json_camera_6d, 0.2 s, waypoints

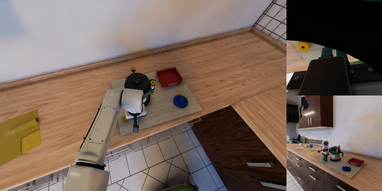R -36 130 593, 0 52 86, 97 -22 13, 14. Base. Head -14 59. Camera 601, 0 -52 -86
{"arm": {"position": [-0.036, 0.130, 0.593], "rotation": [-0.253, -0.828, 0.501, 0.968, -0.217, 0.130], "gripper": 0.014}, "base": [0.000, 0.000, 0.000], "head": [-0.250, 1.026]}

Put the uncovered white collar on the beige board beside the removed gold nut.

{"arm": {"position": [-0.037, 0.131, 0.594], "rotation": [-0.252, -0.828, 0.501, 0.968, -0.217, 0.129], "gripper": 0.042}, "base": [0.000, 0.000, 0.000], "head": [-0.248, 1.025]}
